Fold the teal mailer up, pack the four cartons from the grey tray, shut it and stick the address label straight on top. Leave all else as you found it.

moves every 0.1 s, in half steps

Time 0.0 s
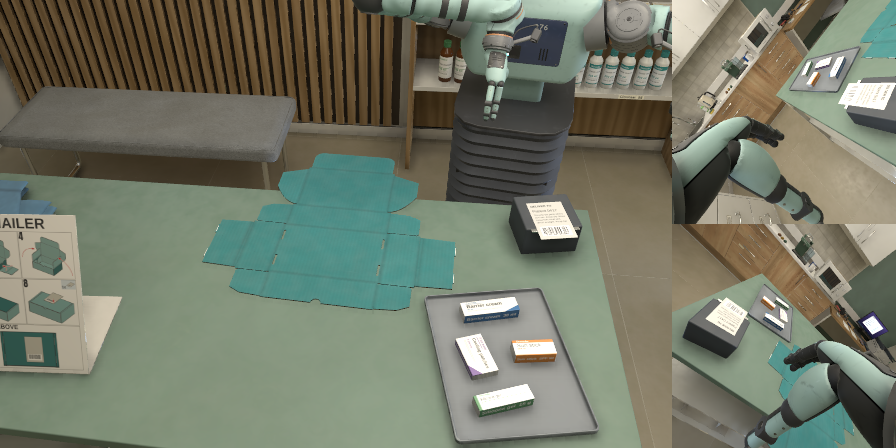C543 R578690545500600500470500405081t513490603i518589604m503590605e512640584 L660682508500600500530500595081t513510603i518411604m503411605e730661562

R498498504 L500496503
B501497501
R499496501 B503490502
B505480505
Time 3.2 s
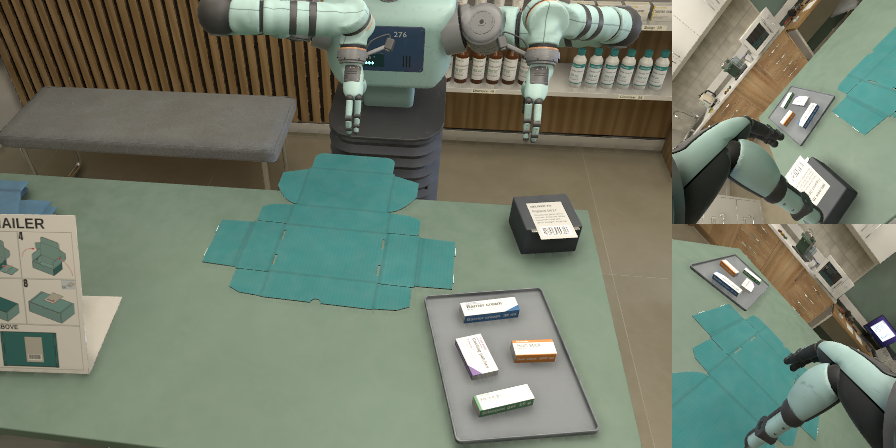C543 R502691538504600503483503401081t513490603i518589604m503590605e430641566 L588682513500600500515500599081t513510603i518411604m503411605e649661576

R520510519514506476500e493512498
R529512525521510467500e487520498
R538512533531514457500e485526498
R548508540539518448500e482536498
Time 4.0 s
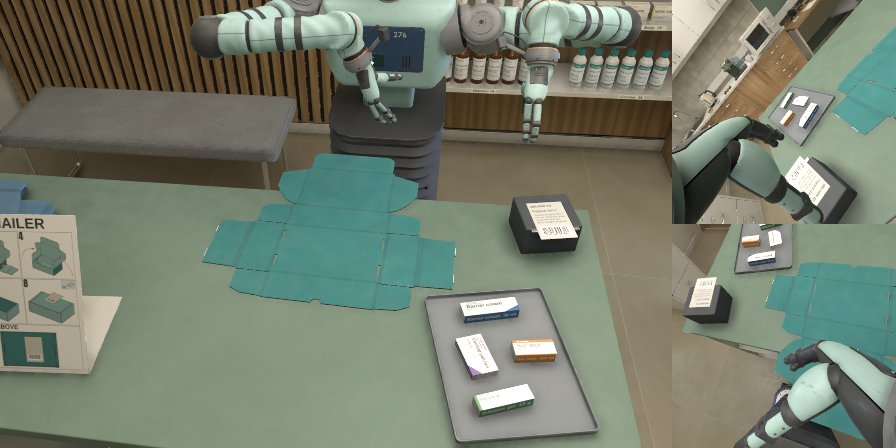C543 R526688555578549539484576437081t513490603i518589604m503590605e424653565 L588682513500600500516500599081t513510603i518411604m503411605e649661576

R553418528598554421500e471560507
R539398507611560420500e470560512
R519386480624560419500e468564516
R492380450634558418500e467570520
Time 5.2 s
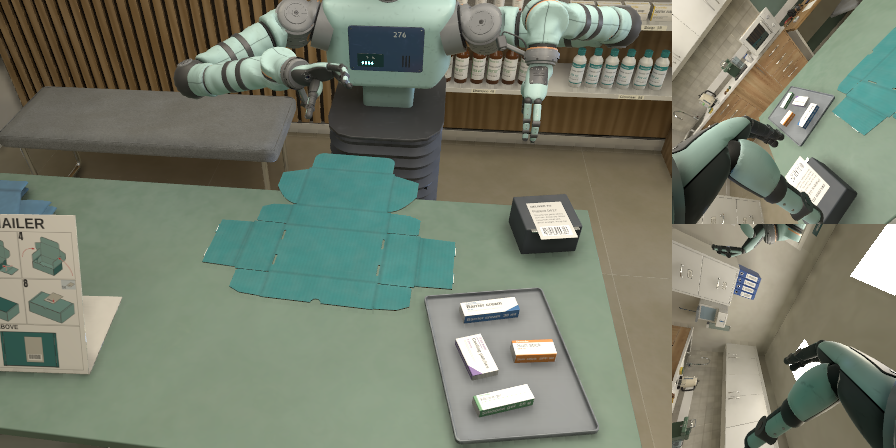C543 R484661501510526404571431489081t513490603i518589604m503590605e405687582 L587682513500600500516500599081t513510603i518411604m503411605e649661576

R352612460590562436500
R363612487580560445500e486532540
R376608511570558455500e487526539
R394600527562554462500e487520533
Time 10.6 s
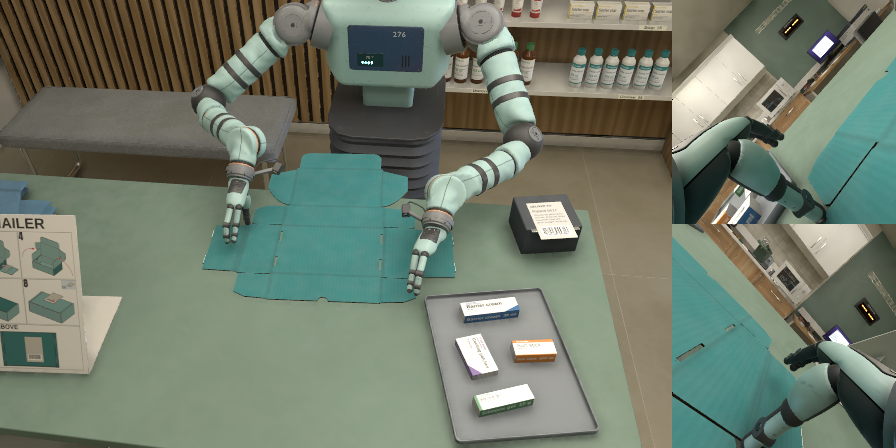C543 R433741503493594466481465408081t515486602i518589604m503590605e406717605 L530739460483586451528552581081t516511603i518411604m503410605e599717548

R467496446486508502500t500507502 L520506574513502496500
R470496441484508504500t499508502 L514506583514504495500
R476498441487506504500t499507502 L506508584514508495500t500505498e540506523
R483500440487504504500t499507502 L499508585514512495500
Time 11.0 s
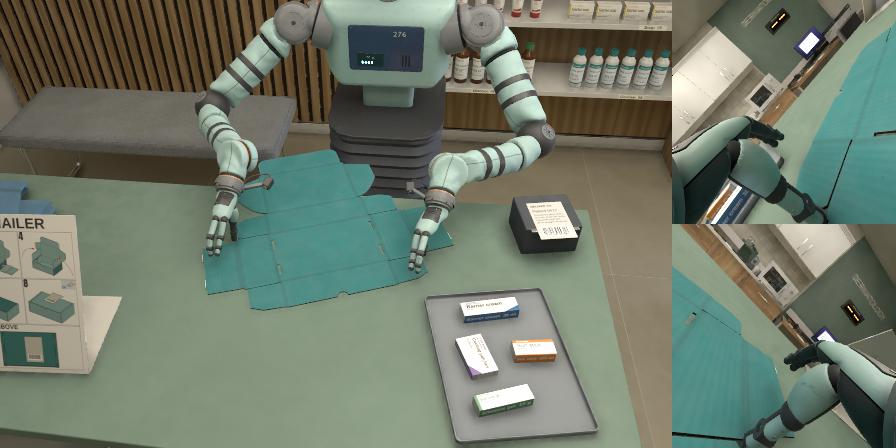C543 R427740490490590459478457412081t514490603i518589604m503590605e409717599 L532740478484591461533542584081t514513602i518411604m503410605e608720554

R490500439486502505500t499506502 L494508587513512493500t500503499
R497500438486500505500 L486506589513514493500t500502499
R501500436486498505500e527498456 L481506588513518493500t500501500
R508500438486496502500 L472506588513520493500
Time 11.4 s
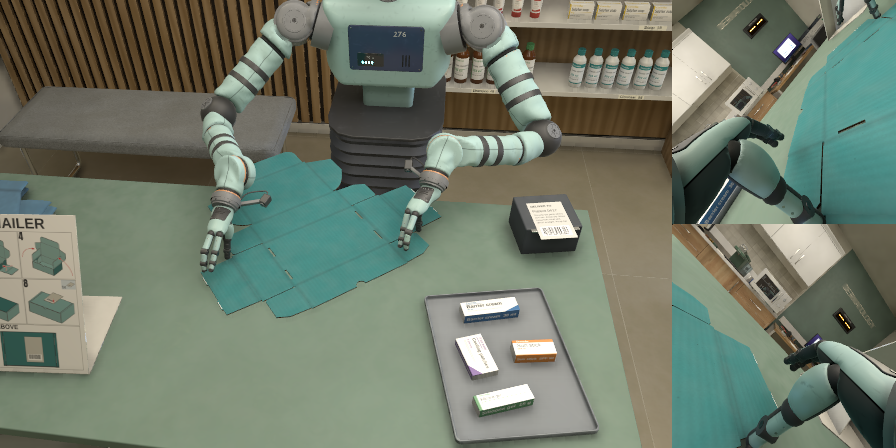C543 R426739476488586451479450416081t511491604i518589604m503590605e414717589 L529741497485594471545533583081t512514602i518411604m503410605e613722558

R515500440486494502500 L465504589512520495500t501499500e501504504
R519500441487494504500 L460504589510522496500t502499500e494504503
R526500443489494502500t503503501 L455504587509524495500e486508499
R535500446490494501500t504502501 L448504586507526496500t502499501e476510498
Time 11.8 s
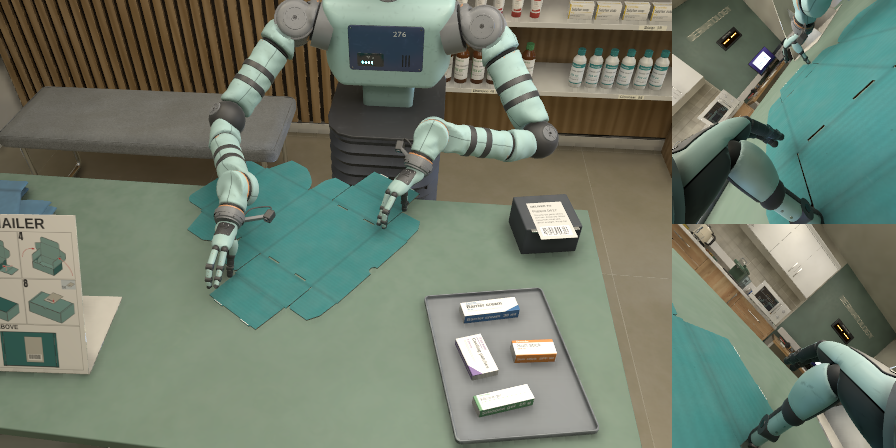C543 R431738463489583445484444419081t510493604i518589604m503590605e421715580 L520742516485597480560525576081t511512602i518411604m503410605e612723558

R539502448492492500500t504500500 L443502583506526497500t503499501
R544502451493492501500 L439502581503526497500
R546502455496492501500t505498500 L437500577503526497500
R544502462497492500500t506497500 L445500561503516500500t503498501
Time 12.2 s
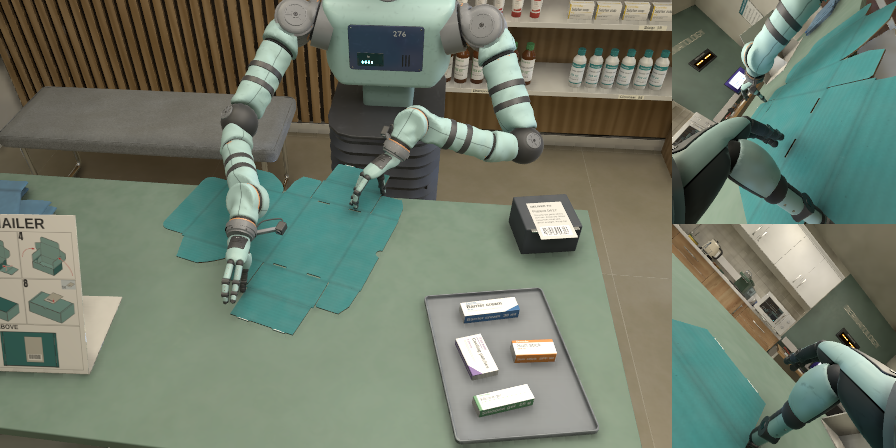C543 R440738453492581442490442419081t510493604i518589604m503590605e431711570 L507743533484598485574522564081t514512603i518411604m503410605e603726557

R539502472497494500500t507496499 L454498545
R533502480497496500500t508496499 L465496533t500499500
R526502487t509496499 L475496523499500501500
R512496492t508496499 L491490514t499498500
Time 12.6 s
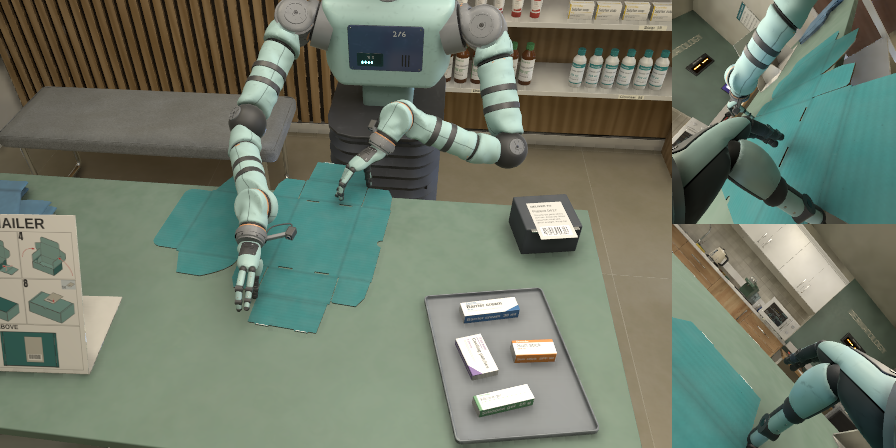C543 R446738449494581442492442419081t512492604i518589604m503590605e437709565 L500743540483597485574523564081t514511603i518411604m503410605e595730558

R499486493t508496499 L504482507501500499500
R490472493t506496499 L512472508t499499500
R486458494499502499500t499499500 L515462511501502499500t499501500
R490450498t495501500 L511456512501502499500e497480479
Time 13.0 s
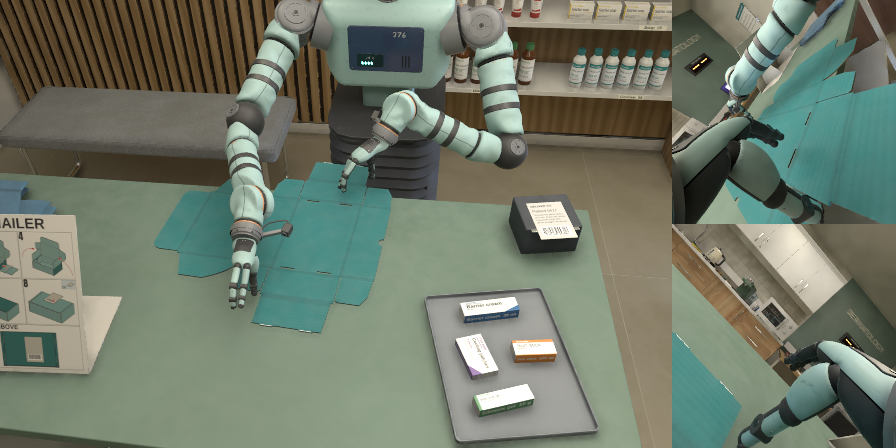C543 R444732446494581442491441419081t518488603i518589604m503590605e436706564 L502736541484598487574521563081t513510603i518411604m503410605e594729557

R494454500t494502500 L507456507
R496472501t496501500 L504472504
hold
hold
R503496503
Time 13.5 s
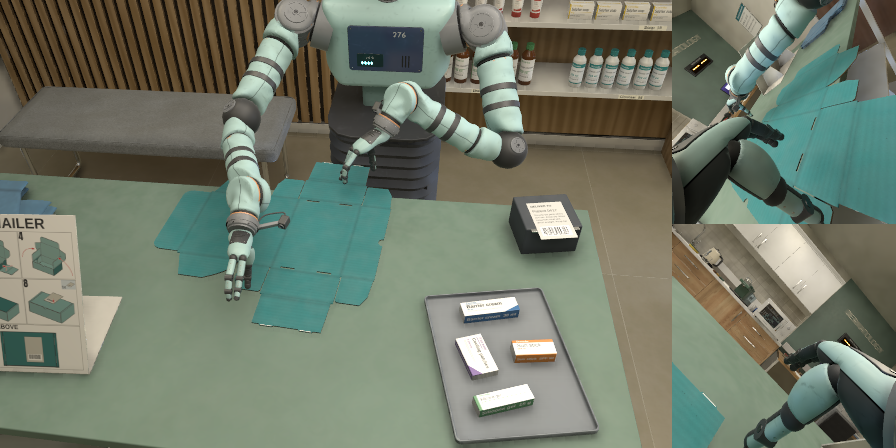C543 R443728446494581442491441419081t513489603i518589604m503590605e434703564 L503732542484598487575521563081t513511603i518411604m503410605e593727554

hold
hold
L500496503
L500494503
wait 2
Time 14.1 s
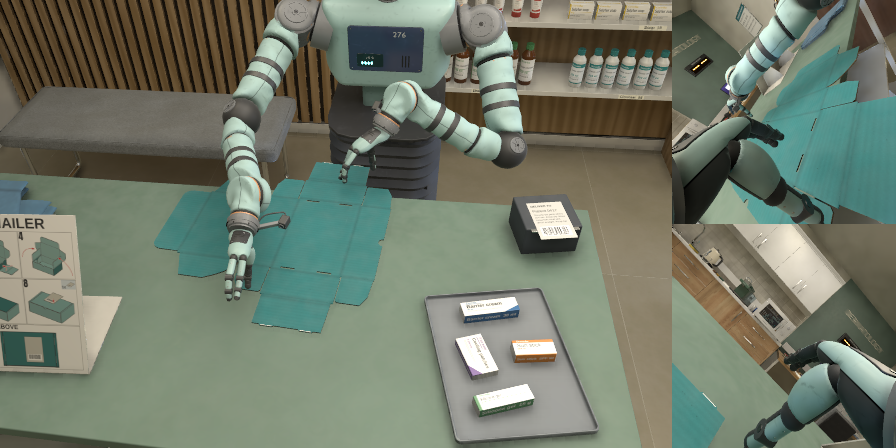C543 R443728446494581442491441420081t513489603i518589604m503590605e434704564 L502732542484598487575521563081t513511603i518411604m503410605e593726554

hold
R501490504 L503492503
R501474504e517486501 L503480503e500488508
R501458504499502501500e531470501 L500464503e499470517
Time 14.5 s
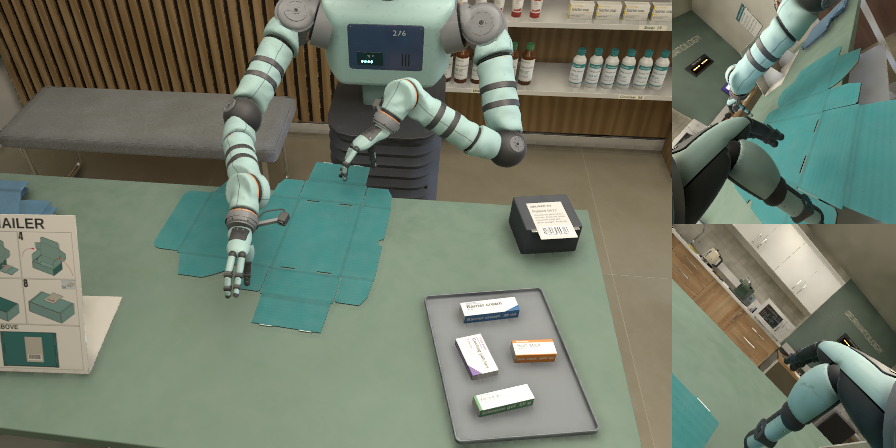C543 R443724446494581442491441420081t513489603i518589604m503590605e435703564 L502729542484598487575521563081t513511603i518411604m503410605e593726555

R503446506e535456503 L500450506e501456518
R504442507e533452500 L503444506e499454514
R501450504500500500500e528448498 L503452503499500499500e501456513
R501460501e528446498 L501460499e504458513
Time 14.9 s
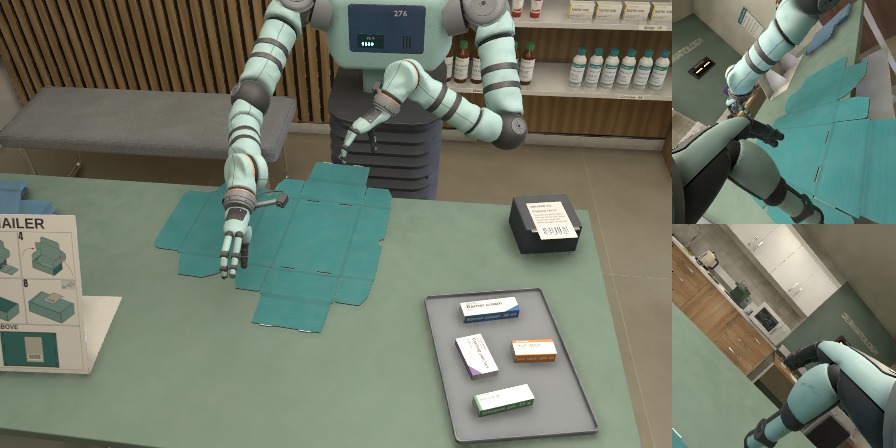C543 R443712447493581441491441420081t513489603i518589604m503590605e441693565 L503718542485598486575521563081t513511603i518411604m503410605e592716558

R501462501e528446498 L500460500500500500500e504458513
R500460503e527442497 L501458501e502458511
R503462503e528440496 L501460501e504458513
R501466504e531436493 L500466503e505460514
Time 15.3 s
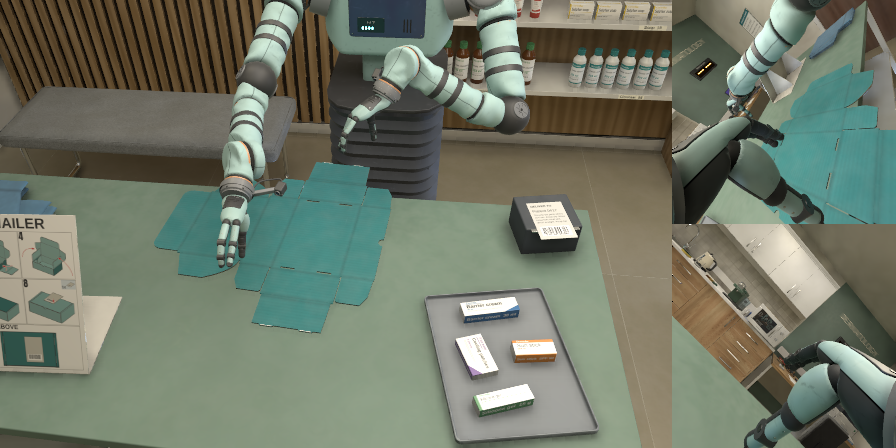C543 R444705446493581441491441420081t513489603i518589604m503590605e446681565 L503709542485598486575521563081t513511603i518411604m503410605e592706560

R501478504e533436491 L500478503e505468517
Re524462491 Le504486513
R501500504 L501498501501500501500
hold
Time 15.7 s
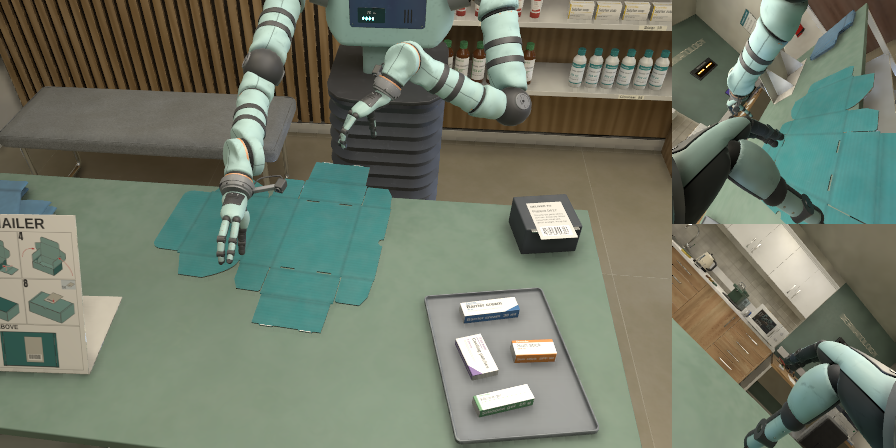C543 R444704446493581441491441420081t513489603i518589604m503590605e450673564 L503708542484598487575521563081t513511603i518411604m503410605e593703563

R501494501501500499500 L500496500500500500500
hold
R500492506 B501498500
R501492507 B505491501
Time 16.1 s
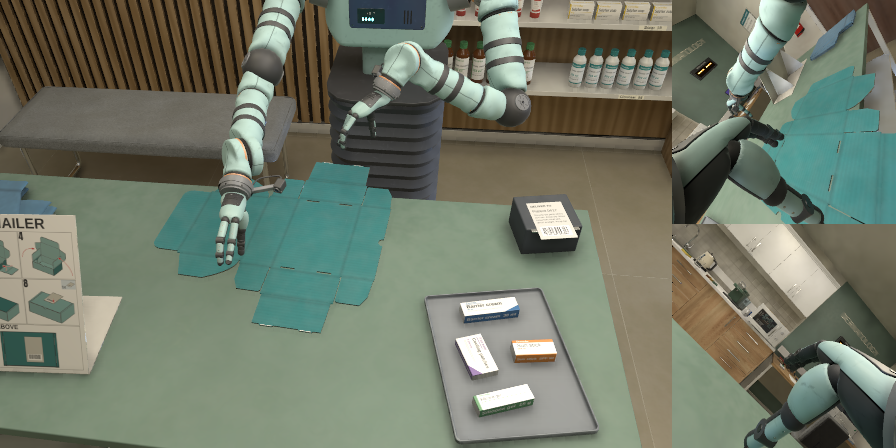C543 R443703446493581442491441420081t513489603i518589604m503590605e450672563 L502708542484598487575521563081t513511603i518411604m503410605e593703563

B511480501
R493502501500500500500 B517468502
B522458503
R486502499 B526451503
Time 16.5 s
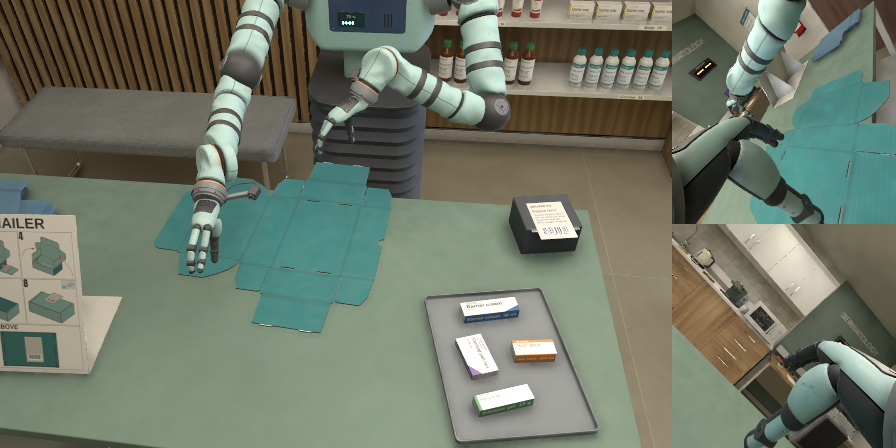C543 R428704440494581442492441419081t513489603i518589604m503590605e437672558 L486708536484598487574521564081t513511603i518411604m503410605e579703558

B528448503
B528449504
B525453504
B521460503
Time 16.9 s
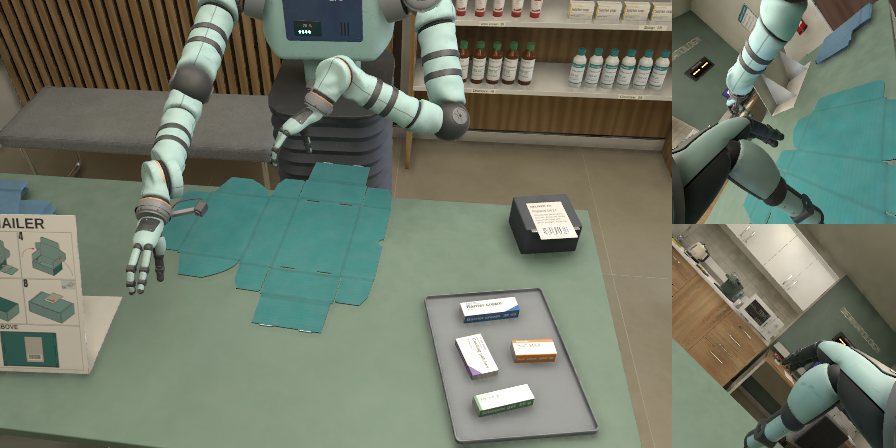C543 R406704430495581442492442419081t513489603i518589604m503590605e414673549 L463708527485598487574520565081t513511603i518411604m503410605e557703551

B516469502
B510481501
hold
hold
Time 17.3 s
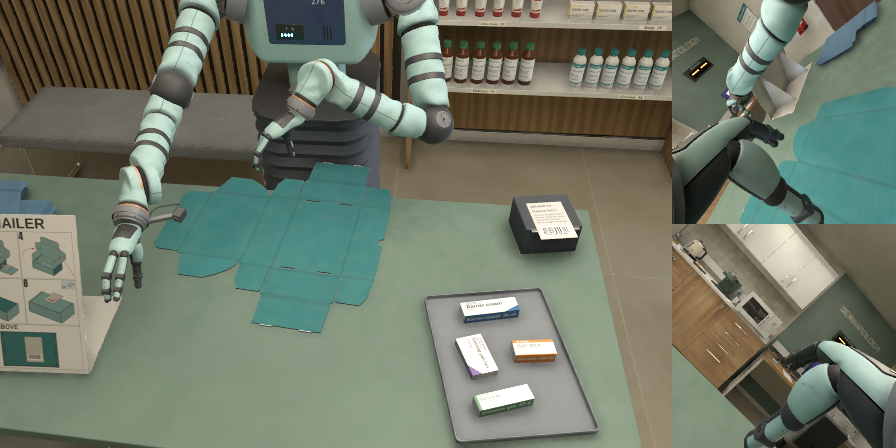C543 R399704427495581442492441419081t513489603i518589604m503590605e404673545 L456708525485598487573520565081t513511603i518411604m503410605e548703548

hold
hold
hold
hold
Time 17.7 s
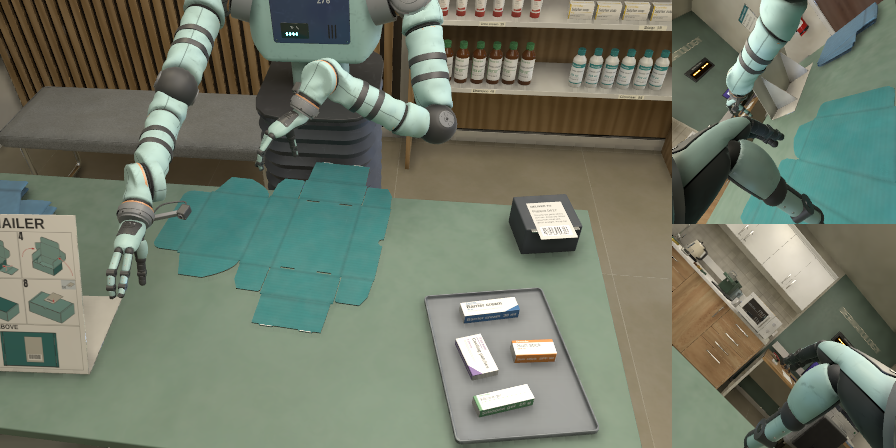C543 R400703428495581442493441419081t513489603i518589604m503590605e404673545 L457708525484598487573521565081t513511603i518411604m503410605e547703548

hold
hold
hold
R514500533503496500500 L513500488499498501500
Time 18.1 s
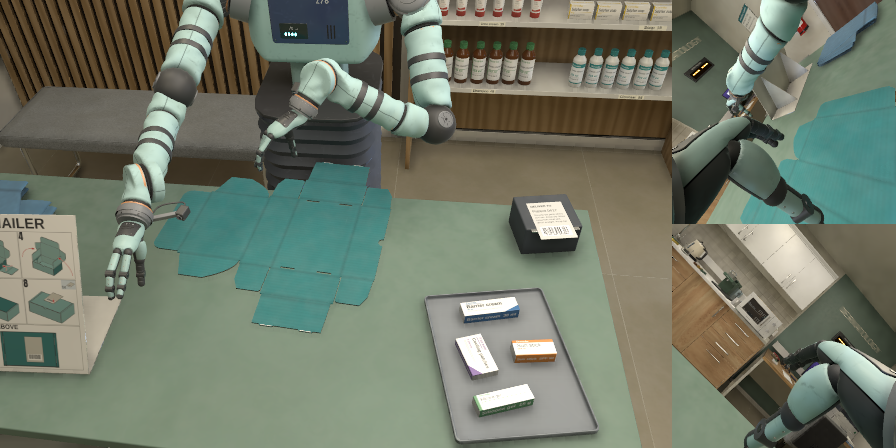C543 R401703428495581442493442419081t513489603i518589604m503590605e404673545 L457708524484598486573521565081t513511603i518411604m503410605e547703548

R522508562506492500500 L521504470497494503500
R526512582507488502500 L527506456494492503500
R537518602508484503500 L538510441493488504500
R543522618511480503500 L548512431491486505500
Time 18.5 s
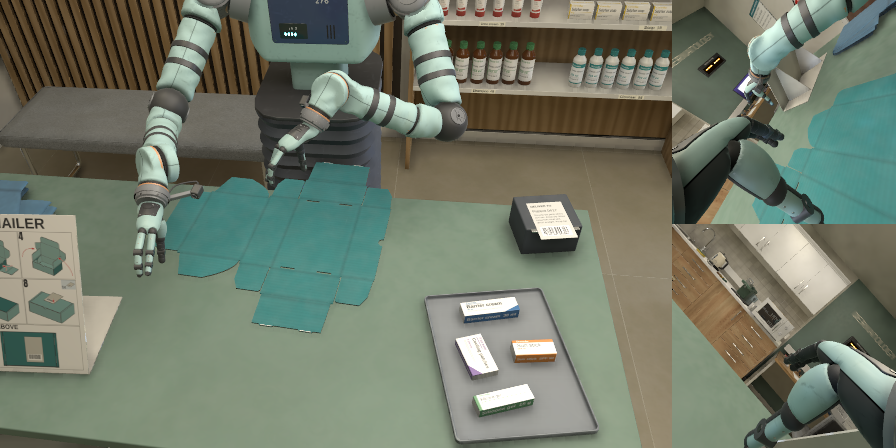C543 R407708448499584446502446416081t513489603i518589604m503590605e394693560 L465710512483597481568525569081t513511603i518411604m503410605e554702549

R546522621514480503500 L553514424490486507500
R547522619514480503500 L553514424490486507500
R546524621513480502500e463538575 L551514426490486507500
R547524619513480502500 L547514424490486507500
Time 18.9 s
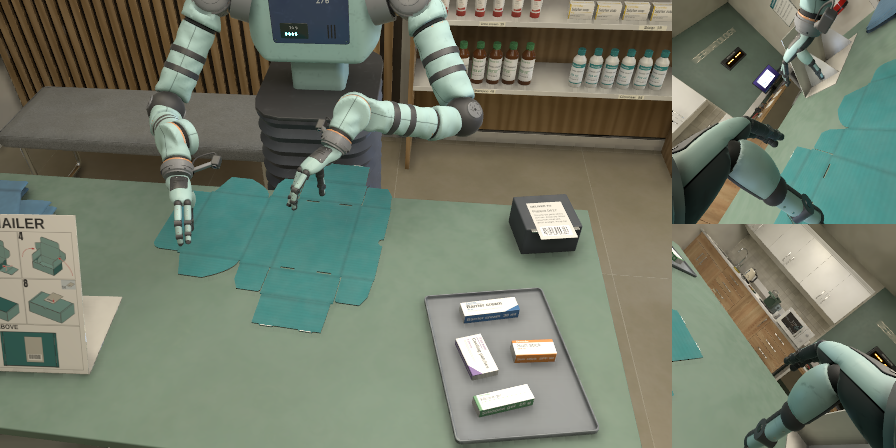C543 R418713474503589454516454412081t513489603i518589604m503590605e385705578 L476714495481594473559533574081t513511603i518411604m503410605e563701551

R552524618514480503500 L543514422490484504500
R558524616515480502500 L539514421488484505500
R565522612514480501500 L534516419490484507500
R571522606513482502500 L529516416490484507500
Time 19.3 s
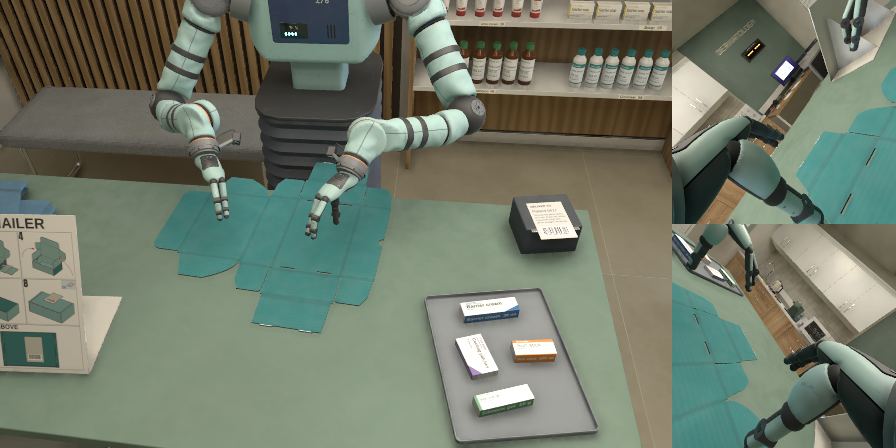C543 R431718499507593463529463412081t513489603i518589604m503590605e382711592 L484718476481591464548541578081t513511603i518411604m503410605e565700552

R576522604513482502500 L522516415487482507500
R581520602513482502500 L516516414487482507500
R581520602513482502500 L511518414487482507500
R579520601513482502500 L509518413487482507500e449496477
